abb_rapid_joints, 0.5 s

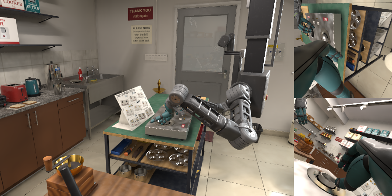R joints 29 16 -52 109 49 -26 -13, 466 174 1006, 30 71 -64, 26 59 77, 24, tips 15 26 124, 23 65 125, 6 65 125, -10 40 66. L joints 143 123 -105 103 -80 95 56, 346 642 1105, 71 29 -64, -3 92 38, 96, tips 15 12 123, 21 -106 124, 4 -106 125, -13 -107 122. Torso joints 338. Base. Camera -154 1476 1496, 54 -80 -26, -83 -56 0
T_ROB_R: MoveAbsJ [29.0,15.7,-51.9,108.6,49.4,-25.6,-13.3], vmax, fine, tool0;
T_ROB_R: g_MoveTo 23.8;
T_ROB_R: Set_thumb [14.9,26.3,124.3];
T_ROB_R: Set_index [23.4,65.0,125.2];
T_ROB_R: Set_middle [5.9,65.1,125.2];
T_ROB_R: Set_ring [-9.9,40.2,66.0];
T_ROB_L: MoveAbsJ [142.7,122.6,-104.9,102.8,-79.9,95.2,56.4], vmax, fine, tool0;
T_ROB_L: g_MoveTo 96.0;
T_ROB_L: Set_thumb [15.1,12.0,123.1];
T_ROB_L: Set_index [21.1,-105.7,124.2];
T_ROB_L: Set_middle [4.0,-106.2,125.3];
T_ROB_L: Set_ring [-12.6,-106.9,121.5];
Set_torso [338.4];
Set_base [0.0,0.0,0.0];

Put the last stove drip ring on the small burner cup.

T_ROB_R: MoveAbsJ [28.7,16.3,-50.0,111.5,47.8,-28.7,-10.9], vmax, fine, tool0;
T_ROB_R: g_MoveTo 23.4;
T_ROB_R: Set_thumb [14.8,26.0,124.3];
T_ROB_R: Set_index [23.4,67.1,125.2];
T_ROB_R: Set_middle [5.9,67.2,125.2];
T_ROB_R: Set_ring [-9.9,40.4,65.6];
T_ROB_L: MoveAbsJ [142.7,122.6,-104.9,102.8,-80.0,95.2,56.4], vmax, fine, tool0;
Set_base [0.0,-0.1,0.0];
